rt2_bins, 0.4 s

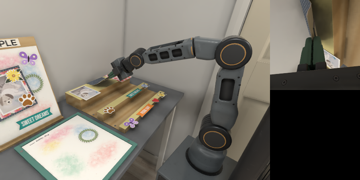R 561 111 119, 76 13 -64, -63 -10 -77, 1. Base. Camera 6 596 416, 57 -69 -45, -74 -66 8

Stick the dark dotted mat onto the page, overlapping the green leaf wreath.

0 118 126 167 128 128 128 255 128 128 128
